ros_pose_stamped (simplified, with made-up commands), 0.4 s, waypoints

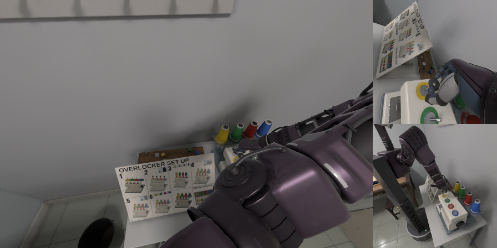R 132 -431 249, 0 9 -100, 98 22 2, 14, tips 15 21 91, 15 56 92, 6 37 55, -8 35 49, -18 35 44. Base. Head -45 46. Camera 105 -60 752, 49 -49 -72, -71 -71 0
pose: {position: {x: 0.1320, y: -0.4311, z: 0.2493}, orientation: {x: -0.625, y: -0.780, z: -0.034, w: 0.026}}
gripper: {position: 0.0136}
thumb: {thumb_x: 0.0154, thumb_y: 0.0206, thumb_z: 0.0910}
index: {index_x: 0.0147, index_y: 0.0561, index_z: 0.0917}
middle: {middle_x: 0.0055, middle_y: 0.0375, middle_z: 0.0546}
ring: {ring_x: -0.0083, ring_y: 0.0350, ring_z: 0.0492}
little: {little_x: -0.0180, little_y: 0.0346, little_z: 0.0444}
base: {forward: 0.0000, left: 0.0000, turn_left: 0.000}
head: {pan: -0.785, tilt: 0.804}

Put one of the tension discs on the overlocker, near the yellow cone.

pose: {position: {x: 0.1321, y: -0.4316, z: 0.2426}, orientation: {x: -0.625, y: -0.778, z: -0.037, w: 0.049}}
gripper: {position: 0.0000}
thumb: {thumb_x: 0.0151, thumb_y: 0.0230, thumb_z: 0.0896}
index: {index_x: 0.0155, index_y: 0.0506, index_z: 0.0894}
middle: {middle_x: 0.0055, middle_y: 0.0375, middle_z: 0.0545}
ring: {ring_x: -0.0084, ring_y: 0.0343, ring_z: 0.0497}
little: {little_x: -0.0177, little_y: 0.0346, little_z: 0.0443}
head: {pan: -0.782, tilt: 0.804}
